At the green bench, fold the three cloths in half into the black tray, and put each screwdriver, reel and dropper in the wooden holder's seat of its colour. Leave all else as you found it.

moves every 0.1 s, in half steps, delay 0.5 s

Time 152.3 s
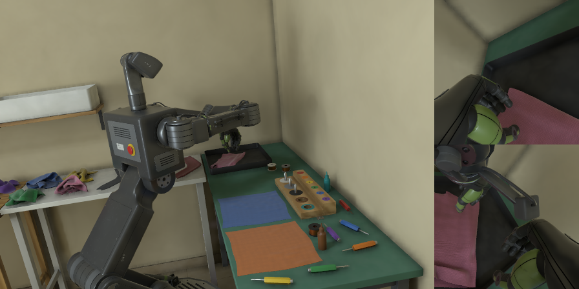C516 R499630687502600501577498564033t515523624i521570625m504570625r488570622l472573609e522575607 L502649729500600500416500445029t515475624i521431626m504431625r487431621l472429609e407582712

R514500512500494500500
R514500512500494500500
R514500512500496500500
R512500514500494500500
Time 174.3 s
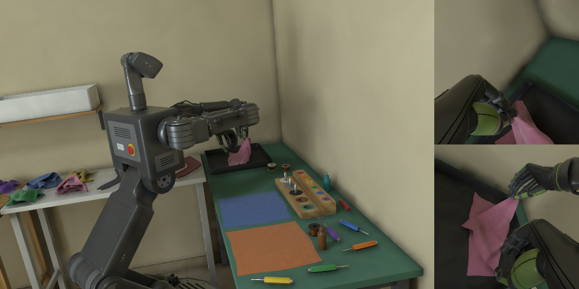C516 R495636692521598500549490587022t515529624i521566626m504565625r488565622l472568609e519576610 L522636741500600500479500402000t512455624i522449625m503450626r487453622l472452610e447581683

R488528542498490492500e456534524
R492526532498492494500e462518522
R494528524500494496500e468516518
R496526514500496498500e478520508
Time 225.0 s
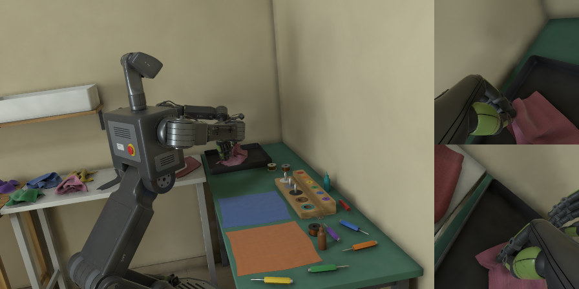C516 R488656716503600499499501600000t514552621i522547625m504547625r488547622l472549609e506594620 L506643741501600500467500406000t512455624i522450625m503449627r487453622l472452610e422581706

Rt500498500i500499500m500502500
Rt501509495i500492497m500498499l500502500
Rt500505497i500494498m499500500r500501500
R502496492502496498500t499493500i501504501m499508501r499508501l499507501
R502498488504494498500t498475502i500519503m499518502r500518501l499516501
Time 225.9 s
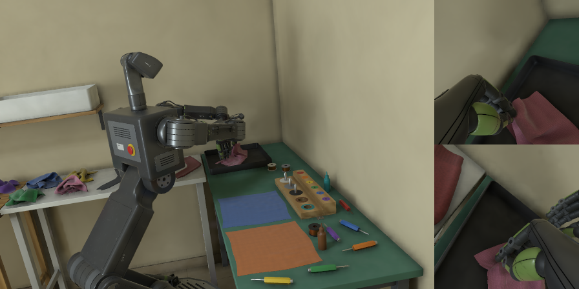C516 R487655715503600499499501600000t514551620i524548625m503548625r488551622l472553609e506593619 L506643741501600500467500406000t512455624i522450625m503449627r487453622l472452610e422581706

Ri499507498m501504500l501504499
Rt501500501i499502498
Rt501501501i499500498
R500500498
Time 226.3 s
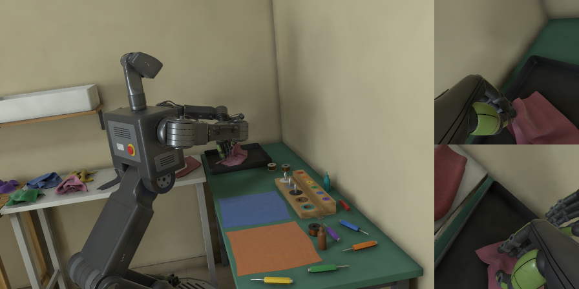C516 R488655713505600503495498600033t512521622i524568629m502570626r487572622l471572610e509594617 L506643740501600500467500406000t512455624i522450625m503449627r487453622l472452610e422581706

Rt501501500i499500499
Rt501501500i499499499m500499499
R498498496502500500500
hold
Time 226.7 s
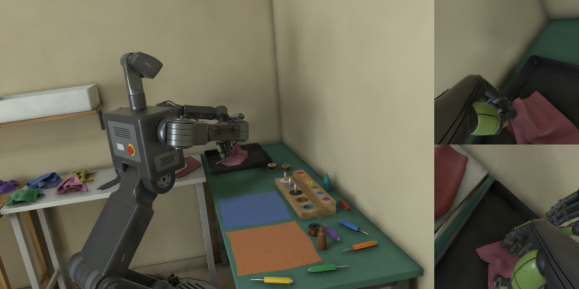C516 R488655713505600502495498600045t513517623i523577627m503576626r487576621l472578609e509594617 L506643741501600500467500406000t512455624i522450625m503449627r487453622l472452610e422581706

hold
R502502498
R504506498
R502506498
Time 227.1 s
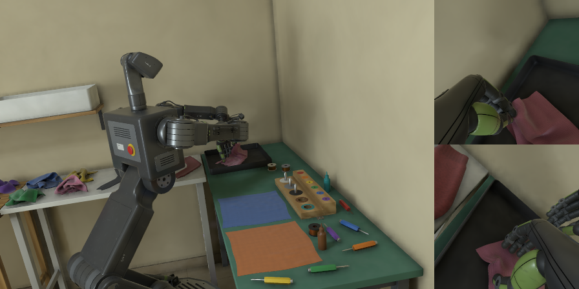C516 R488656713505600502495498600043t514518624i522576625m504576625r487576621l473578609e509594617 L506643741501600500467500406000t512455624i522450625m503449627r487453622l472452610e422581706

R500506496
R500502496
hold
hold
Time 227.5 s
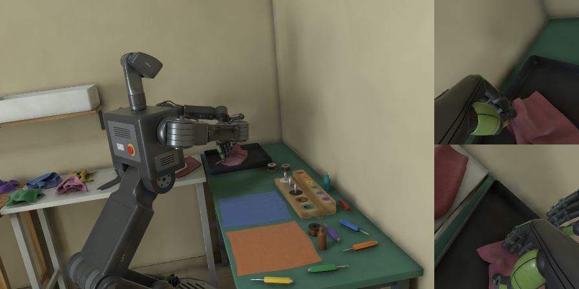C516 R488656713505600503495497600041t514519624i521575625m504575625r487576621l473578609e509594617 L506643741501600500467500406000t512455624i522450625m503449627r487453622l472452610e422581706

R500498498
hold
R500502498
R500504496
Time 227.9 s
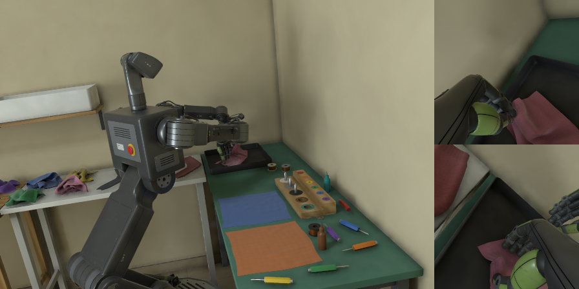C516 R488658713505600503495497600041t514519624i521575625m504575625r487576621l473578609e509595616 L506643741501600500467500406000t512455624i522450625m503449627r487453622l472452610e422581706

R500506496
R500508496t501500501
hold
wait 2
R500506496t502499500
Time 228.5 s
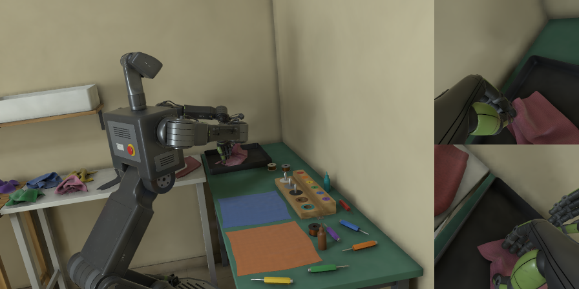C516 R489658713505600503495497600041t514519624i521575625m504575625r487576621l473578609e509595617 L506643740501600500467500406000t512455624i522450625m503449627r487453622l472452610e422581706

hold
hold
R500506496t502499501
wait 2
R500508496498500500500
R500508498496500502500t502498500
hold
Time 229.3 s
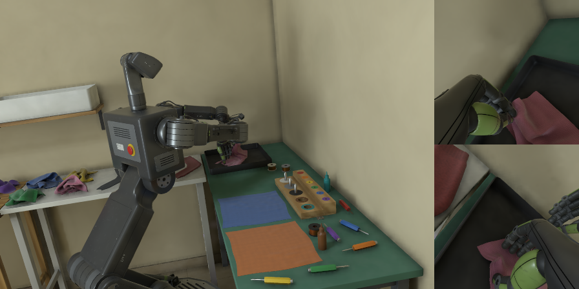C516 R489658713505600503495497600041t515519624i521575625m504575625r487576621l473578609e509595617 L506643740501600500467500406000t512455624i522450625m503449627r487453622l472452610e422581706

R500506496500500500500
hold
R500506496500500500500
Ri500501500
Ri500501501
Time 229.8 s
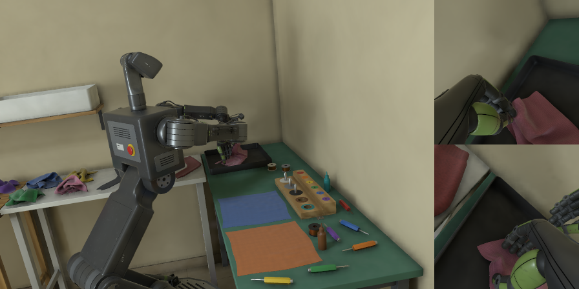C516 R489658714504600501495500600042t515518625i521575625m504575625r487576621l473578609e508595618 L506643741501600500467500406000t512455624i522450625m503449627r487453622l472452610e422581706

Ri500502501
hold
hold
Rt500505500i500495500m500496500r500495500l500495500
R500506494
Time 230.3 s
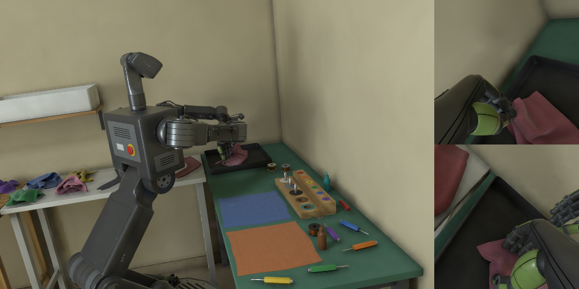C516 R489658714504600501495500600042t515518624i521574625m504575625r487576621l473578609e508595618 L506643740501600500467500406000t512455624i522450625m503449627r487453622l472452610e422581706

R500508492500500498500t500505500i500494500m500496501r500495500l500495500
Rt500505500i500494500m500496501r500495500l500495500
Rt500505500i500494500m500495500r500495500l500495500
R500508492t500505500i500494500m500494500r500495500l500495500
R500508492500500498500t500506500i500493500m500494500r500495500l500495500
Rt500506500i500493500m500494500r500495500l500495500
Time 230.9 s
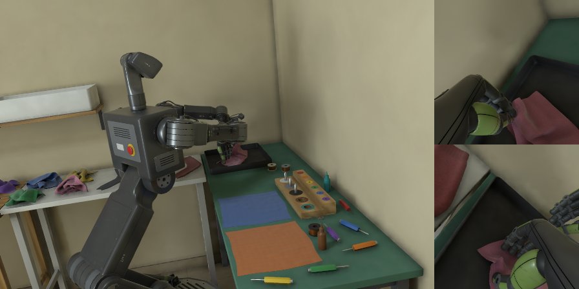C516 R489658714504600501495499600036t515520625i521571626m504572625r487571621l472573609e508595618 L506643741501600500467500406000t512455624i522450625m503449627r487453622l472452610e422581706

R502508492500500498500t500506499i500492499m500494499r500495500l500495500
R502508490t500506500i500491499m500494500r500495500l500495500
R500508490t500505500i500492499m500495500r500495500l500495500
Rt500504500i500493499m500495500r500495500l500495500
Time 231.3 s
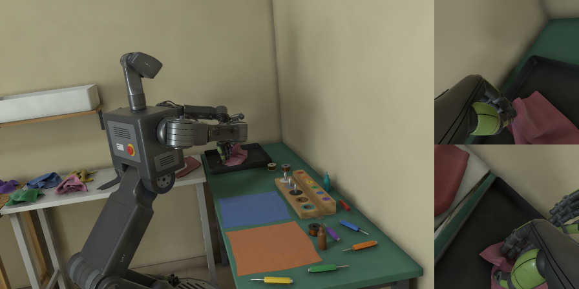C516 R488658713505600502495499600026t515525625i521566626m504565626r487565621l472567609e508595617 L506643741501600500467500406000t512455624i522450625m503449627r487453622l472452610e422581706

R500508492500500498500t501505500i500494500m500494500r500495500l500495500
Rt501505500i500495500m500495500r500495500l500495500
R502506494t501505500i500494499m500494500r500495500l501495500
Rt501507499i500494498m500495499r500495500l501495500
